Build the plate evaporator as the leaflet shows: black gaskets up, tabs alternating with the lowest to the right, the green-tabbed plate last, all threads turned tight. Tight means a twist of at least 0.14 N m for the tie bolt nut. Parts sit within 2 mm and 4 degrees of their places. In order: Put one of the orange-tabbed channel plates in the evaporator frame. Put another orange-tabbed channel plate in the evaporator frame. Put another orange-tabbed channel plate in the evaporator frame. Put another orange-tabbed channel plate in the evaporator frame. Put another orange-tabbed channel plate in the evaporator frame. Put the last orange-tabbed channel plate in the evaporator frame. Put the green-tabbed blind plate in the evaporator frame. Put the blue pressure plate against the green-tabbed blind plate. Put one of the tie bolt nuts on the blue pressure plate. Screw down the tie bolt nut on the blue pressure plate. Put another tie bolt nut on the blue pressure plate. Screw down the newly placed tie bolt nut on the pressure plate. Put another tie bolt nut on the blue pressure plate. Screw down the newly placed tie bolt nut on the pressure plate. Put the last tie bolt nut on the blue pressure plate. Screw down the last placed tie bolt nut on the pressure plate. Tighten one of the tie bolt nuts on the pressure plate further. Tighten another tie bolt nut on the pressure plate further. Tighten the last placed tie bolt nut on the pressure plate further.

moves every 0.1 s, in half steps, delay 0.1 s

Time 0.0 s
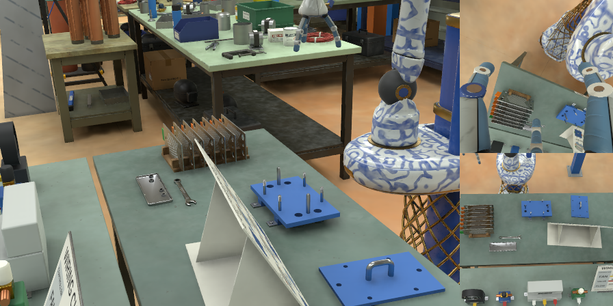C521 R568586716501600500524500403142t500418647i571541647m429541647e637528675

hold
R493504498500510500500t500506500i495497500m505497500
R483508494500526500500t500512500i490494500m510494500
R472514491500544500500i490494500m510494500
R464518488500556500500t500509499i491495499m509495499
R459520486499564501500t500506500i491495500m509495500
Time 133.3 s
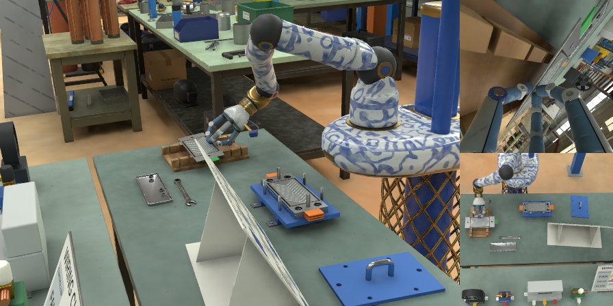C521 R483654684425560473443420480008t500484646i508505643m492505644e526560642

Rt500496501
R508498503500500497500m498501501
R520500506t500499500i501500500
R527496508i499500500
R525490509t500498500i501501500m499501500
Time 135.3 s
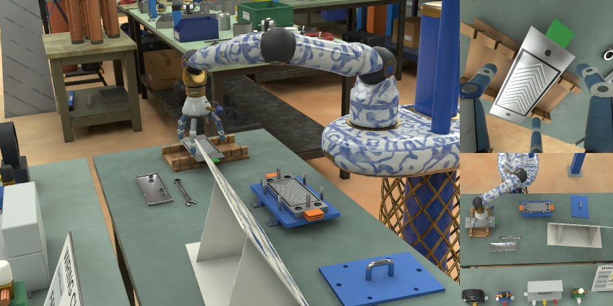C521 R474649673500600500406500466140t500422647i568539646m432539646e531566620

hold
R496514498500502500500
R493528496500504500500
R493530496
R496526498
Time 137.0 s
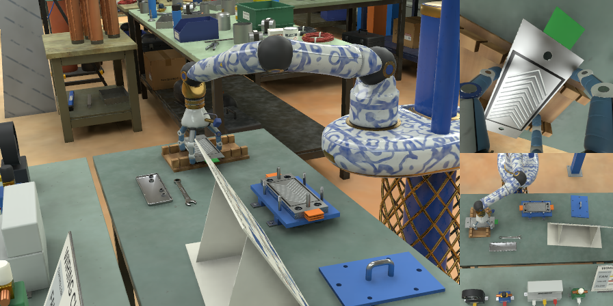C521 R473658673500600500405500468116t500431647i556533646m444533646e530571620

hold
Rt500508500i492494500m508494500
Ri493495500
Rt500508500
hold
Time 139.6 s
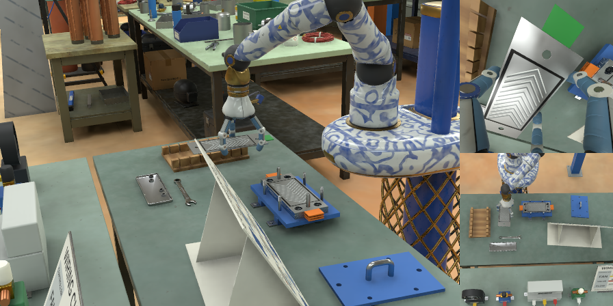C521 R508639633499600500539501408109t500430647i549531647m450531647e573534601

R554498438501428499500
R552498439501430499500
R554498438500430500500
R554498438499430499500
R555498439500430497500
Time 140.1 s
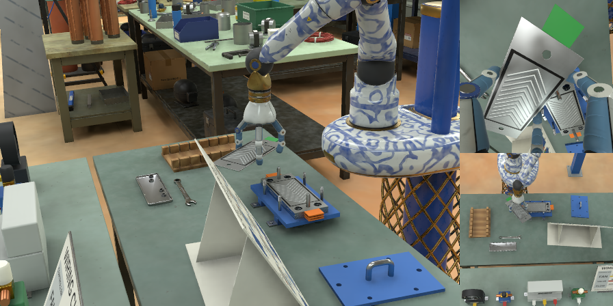C521 R522639617499600500588501452109t500430647i549531647m450531647e587526604

R552498439501430499500
R552498439500430500500
R552498439500432500500
R545504449500440500500
R536514460500454500500
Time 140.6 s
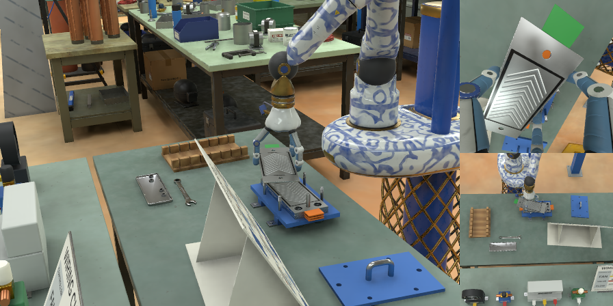C521 R536639601500600501599500514109t500430647i549531647m450531647e596521609

R520524478499472499500
R510528490499488499500
R501520499
R500506500
hold
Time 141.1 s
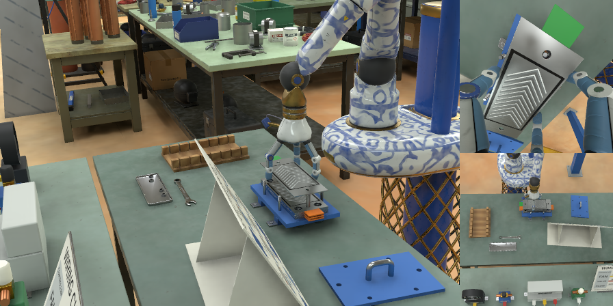C521 R540644597500600500595500531109t500430647i549531647m450531647e595522607

hold
R500500500
R501504499
R501508499499500499500
R501510499497500497500
R500510500
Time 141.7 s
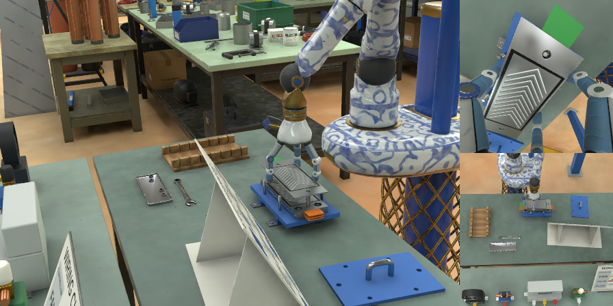C521 R540645596501600500595499531109t500430647i549531647m450531647e594523606

R500510500
R500510500
R500510500
R501512501
R501512501
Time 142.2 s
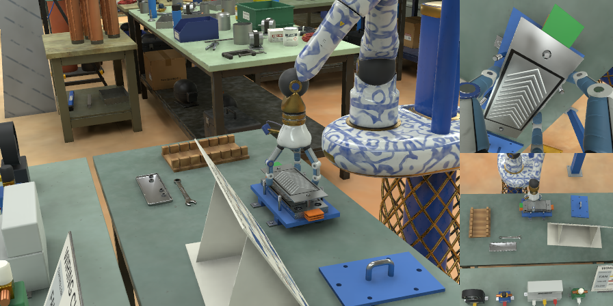C521 R540649596502600499595499531109t500430647i549531647m450531647e592524605

R500510500
R500510500
R500510500
R500508500
hold
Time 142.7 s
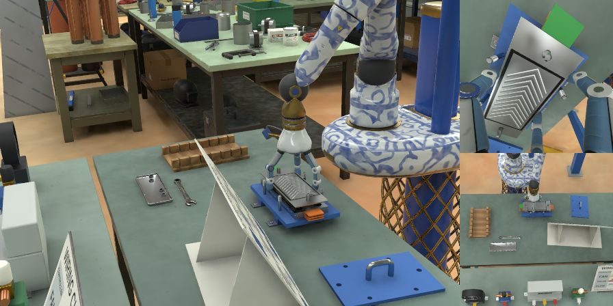C521 R541652596502600499595499531109t500430647i549531647m450531647e590526603

hold
hold
Rt500507501i499497500m502496501
Rt500504501i504500501m497499501
Rt500501500i510504500m491503500
Rt500499500i512505499m489504499
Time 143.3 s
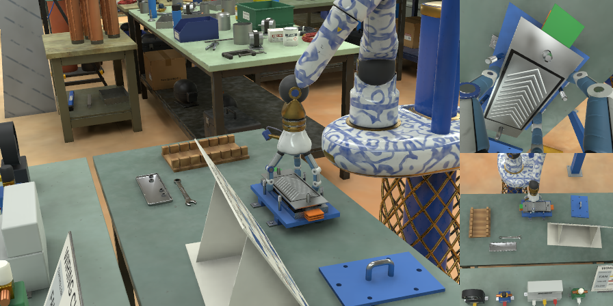C521 R541652596502600499595499531113t500429647i552532648m448533648e590526603

Ri511504499m489503499
R501500501i506502499
Ri502501500m498501500
hold
R500492500t500501500i499500500m501500500
R500478500
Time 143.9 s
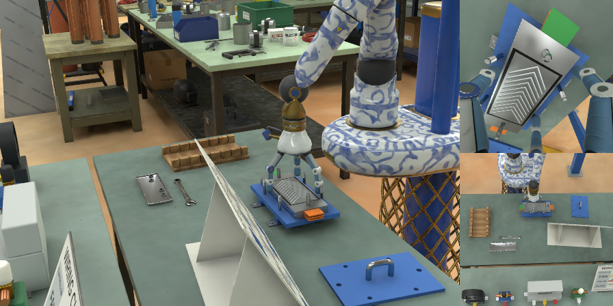C521 R541652596502600499595499531128t500428646i562536647m438536647e590526603

R500466500
R500456500
R500454500
R500462500
R500474500
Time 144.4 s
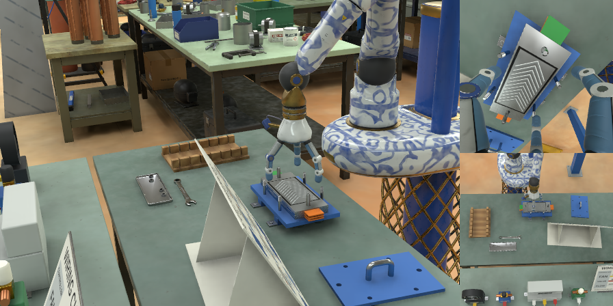C521 R541642596501600499595499531126t500429646i561536647m438536647e596520609

hold
hold
hold
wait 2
R501500501
Re503502494
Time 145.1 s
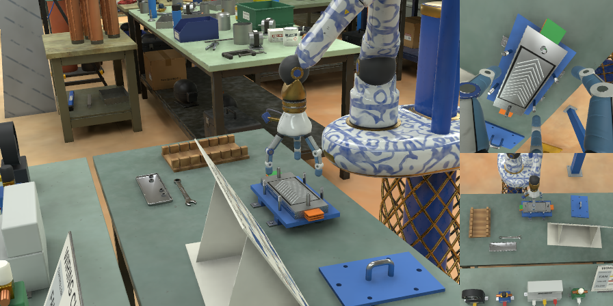C521 R541640596502600499595499531126t500429646i561536647m438536647e596520610

hold
hold
hold
R506500480500510500500t500502500i498499500m502499500
R515500455500522500500t500508500i494496500m507496500
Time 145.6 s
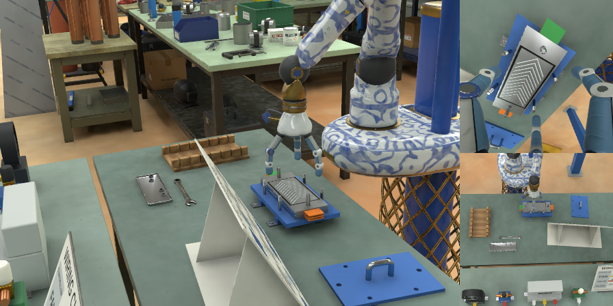C521 R541640596502600499595499530126t500429646i561536647m438536647e597520609

R526502428500534500500t500511500i490494500m510494500
R533504410500542500500t500510500i490494500m510494500
R538504398499550499500t500507500i490494500m510494500
R538504395499552499500t500504500i490494500m510494500
R539504393499554499500t500504500i490494500m510494500
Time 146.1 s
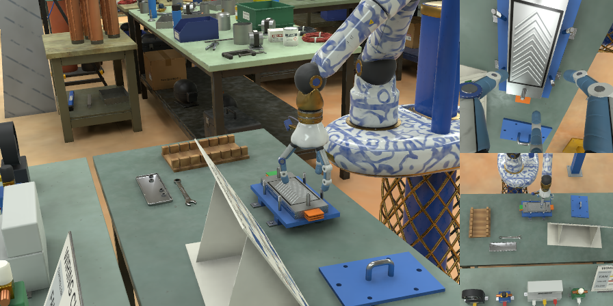C521 R548641575501600500600499494098t500442647i549528647m451528647e606527600

R541504392499554499500t500506500i490494500m510494500
R539504391499554499500t500508500i490494500m510494500
R539506393499552499500t500509500i489494500m510494500
R539506393497554500500t500509500i489494500m511494500
R539504393497554500500t500511500i489494500m511494500
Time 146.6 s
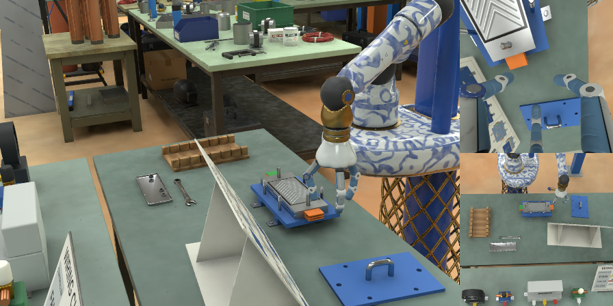C521 R560642544500600501582500443066t500453647i532519647m467519647e619544586

R538502392499554499500t500512500i495497500m505498500
R536504393497554497500t500512500i495497500m505497500
R536504393496554498500t500512500m503498500
R536504393497554500500t500502499i494497498m506497498
R533504399497550500500t500501500i499499500m502499500
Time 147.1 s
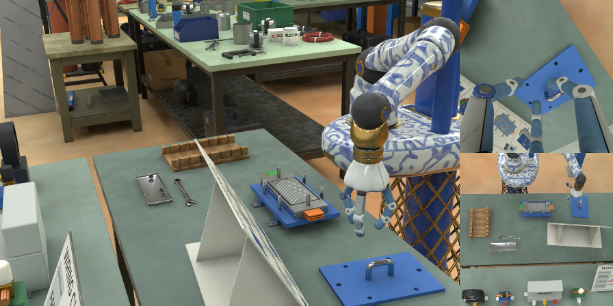C521 R570643516500600501546501411042t500470646i524514647m475514647e619561577

R530508410496544498500t500501500i499499500m501499500
R520518440496532498500t500506499i496498499m504498499
R509526466497518497500t500501500i501501500m499500500
R502518487t500501500i500500499m501500500
Rt500500501i503502501m497501501
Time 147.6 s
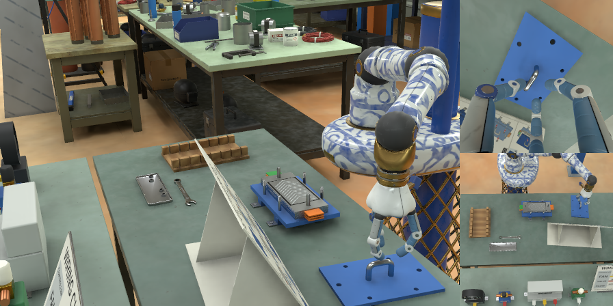C521 R575648502500600501523501403038t500471646i523513646m477513646e611573573

hold
hold
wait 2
R497498500
hold
hold
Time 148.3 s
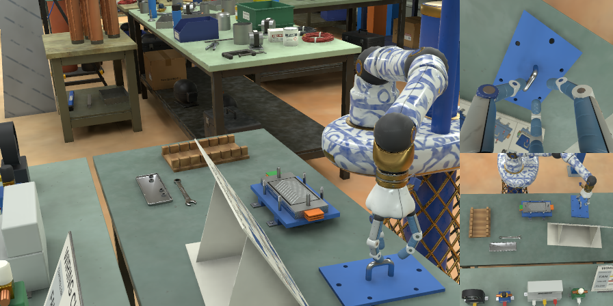C521 R575648501500600500523500403040t500472647i524514647m476513647e612573573

hold
R493514507500502500500
R487528512500504500500
R490534510
R497532503
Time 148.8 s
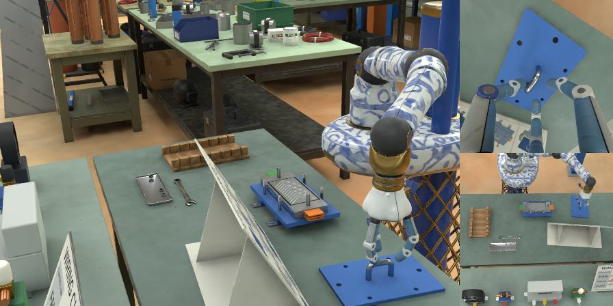C521 R573651503500600500521500402040t500472647i524514647m476513647e612574573

R500532500
R500530500
R499518501
hold
hold
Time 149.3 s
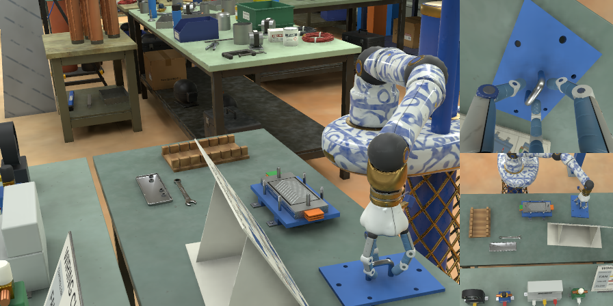C521 R572658503500600500521500402040t500472647i524514647m476513647e612577572

Rt500503500i497498500m503499500
Rt500505500i495497500m505498500
Rt500505500
Rt500505500i495497500m505498500
Rt500505500i495497500m504497500
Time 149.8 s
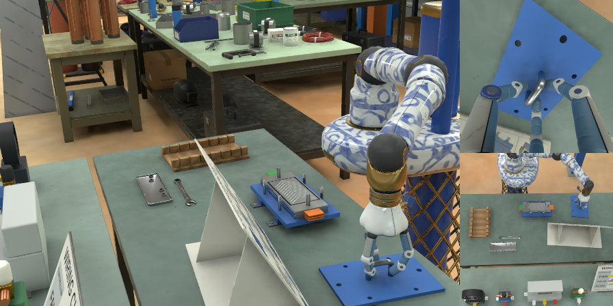C521 R572658503500600500521500402030t500477647i519511647m480512647e612577572

Rt500505500i495497500m504497500
Rt500505500i495497500m504497500
Rt500505500i495497500m505497500
Rt500505500i495497500m505498500
Rt500505500i495497500m505497500
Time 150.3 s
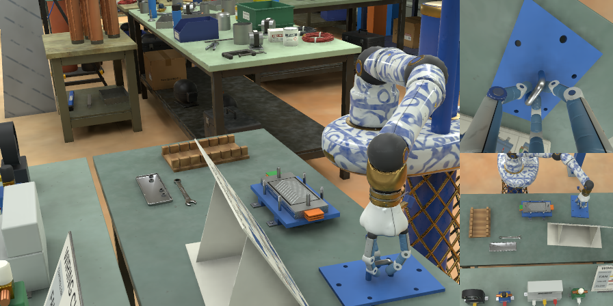C521 R572658503500600500521500402014t500485647i512507647m486508647e612577572

Rt500505500i495497500m505497500
Rt500505500i495497500m505497500
Rt500501500i494497500m505497500
Ri495497499m505497499
Rt500506497i494496496m506496496
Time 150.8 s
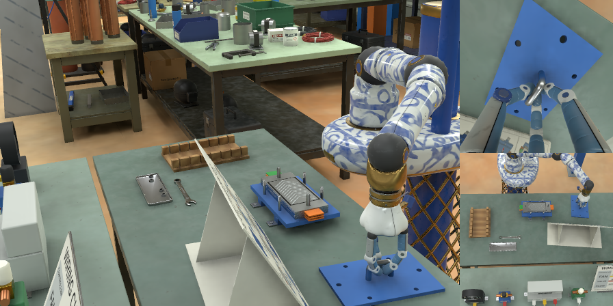C521 R572658503500600500521500402003t500488647i507505648m492505648e612577572

Rt500516492i483489487m517490488
Rt500524485i473484476m526485477
Rt500526483i471483473m529484474
Rm528484476
Rt500524484
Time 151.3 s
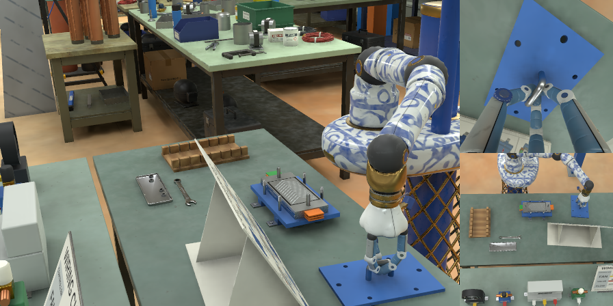C521 R572659503500600500521500402000t500492646i505503646m495502645e612578572

Ri472484475
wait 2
R500486500
R500476500
R500460500
R501446504499498501500
R495424515499492501500
R489424529501484501500
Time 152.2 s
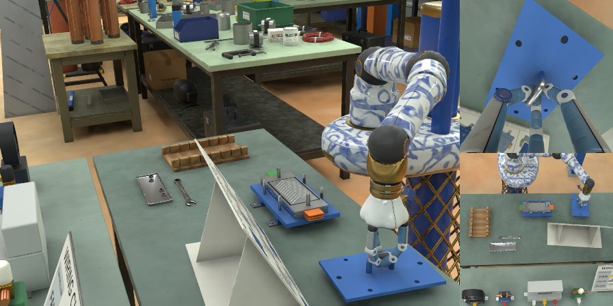C521 R572651504500600499523499403000t500492646i505503646m495503645e613572573

R482436548501474501500
R477456560501468501500
R476462567501464501500
R474464569501462501500
R476464567503462500500
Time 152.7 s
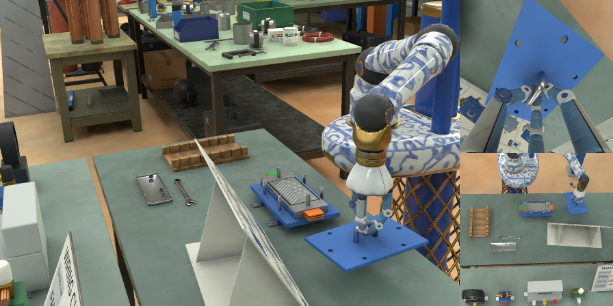C521 R567641519500600499550499414000t500492646i505503646m495503645e619558579

R474464566503462500500
R474462566501462501500
R474462566501464501500
R473464567503462503500
R473466567503462503500
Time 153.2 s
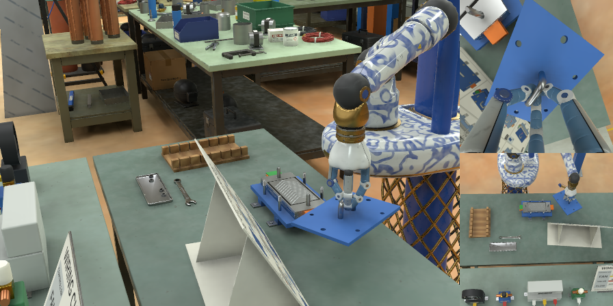C521 R560635536500600499577499436000t500492646i505503646m495503645e619545586

R474468566501464501500
R474472569501464501500
R474476569501462501500
R473478570501462501500
R473480570501464501500
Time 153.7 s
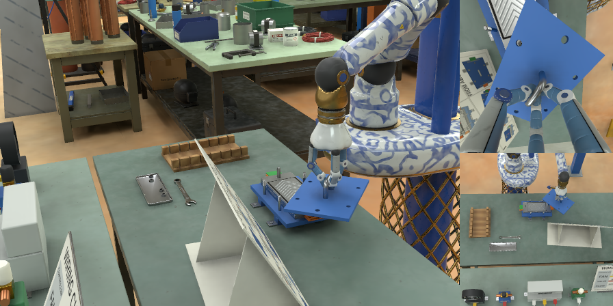C521 R553631553500600499594499466000t500492646i505503646m495503645e615534594

R474484569501464501500
R474484569503462503500
R471486571503462503500
R473486570501464501500
R473486570501464501500
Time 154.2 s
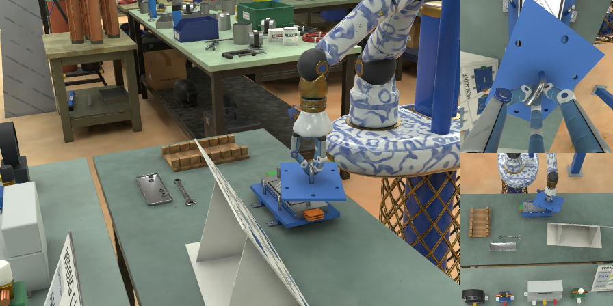C521 R546630571500600500600500499000t500492646i505503646m495503645e608525602

R474484572501462501500
R476486567501464501500
R479494559501470501500
R485504545501476501500
R491512525501486501500
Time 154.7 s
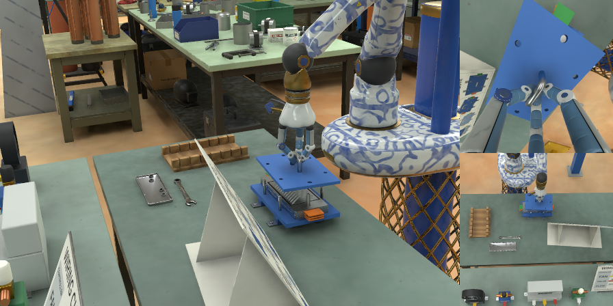C521 R540631587500600500596500529000t500492646i505503646m495503645e601520610

R497516511501494501500
R500508503
hold
hold
hold
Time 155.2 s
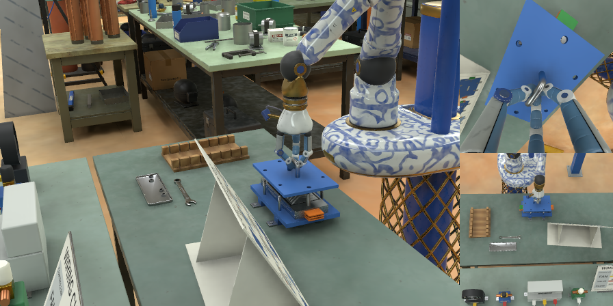C521 R539635588500600500595500531000t500492646i505503646m495503645e599521608

hold
R499492501
R499498501500498500500
R497500500
R499500501
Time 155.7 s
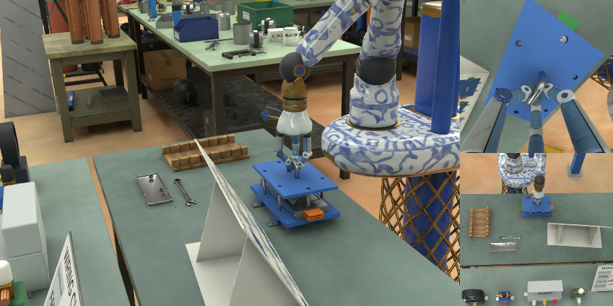C521 R539637588500600501595499532000t500492646i505503646m495503645e599521607

R499500501
R501500501
R501500501
R501500501
R500500503
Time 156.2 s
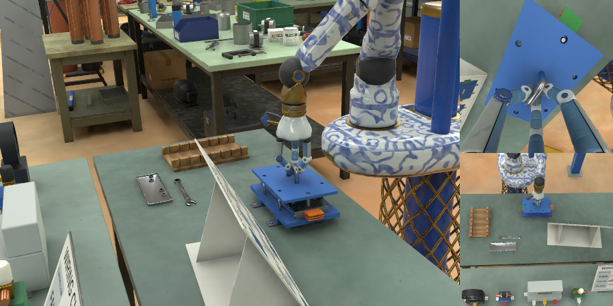C521 R539640588500600501595499532000t500492646i505503646m495503645e597523605

R501498501
R501500501
R501500501
R500500503
R500500503
